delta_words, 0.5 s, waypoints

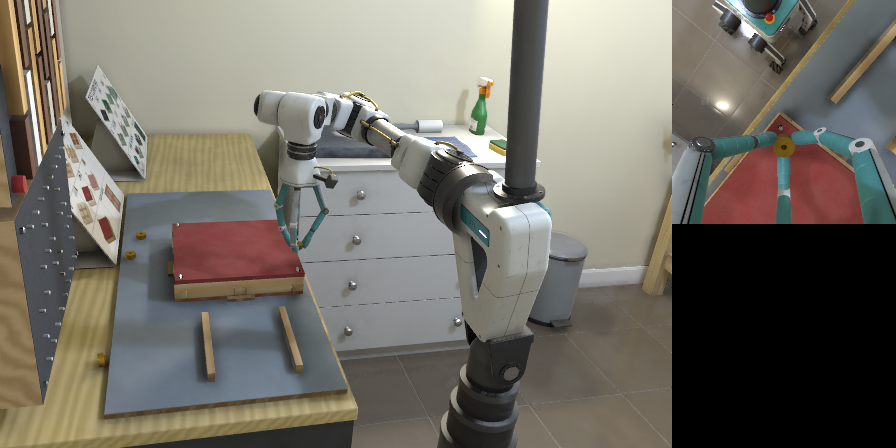R -39 649 1258, 0 100 0, -92 0 -38, 19, tips 0 -15 199, 14 8 199, -15 8 199. Base. Camera 784, 3 43 90, 100 -7 0

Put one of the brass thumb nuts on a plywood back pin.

R right 3 down 6 away 3 tipaway 0 close 15t500514496i484488493m516489494 B500500500
